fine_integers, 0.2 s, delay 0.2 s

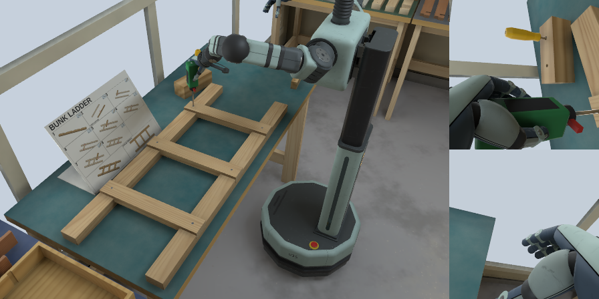R 502 -481 237, 20 42 -89, 91 -42 0, 78, tips 12 -6 104, 18 84 105, 3 84 106, -10 85 103. L 570 190 205, 40 26 -88, -62 78 -6, 36, tips 15 -19 105, 20 -69 106, 2 -66 107, -12 -94 100. Base. Camera -225 1417 1102, 35 -66 -67, -89 -46 0
50151,-48118,23711,-23806,-15211,-5866,7779,1226,-594,10442,1805,8443,10524,297,8447,10566,-1050,8486,10259,56961,18961,20543,-8894,25008,1499,3592,1500,-1914,10502,1963,-6883,10614,218,-6648,10662,-1225,-9396,10034,0,0,0

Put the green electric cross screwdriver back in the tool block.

50343,-48085,23627,-23809,-15204,-5827,7783,1231,-672,10443,1811,8447,10523,300,8443,10571,-1053,8469,10262,56990,19099,19126,-8632,25158,1410,2082,1683,-5783,8793,1913,-5009,10313,357,-5438,10350,-1140,-9247,10099,-24,-5,-2
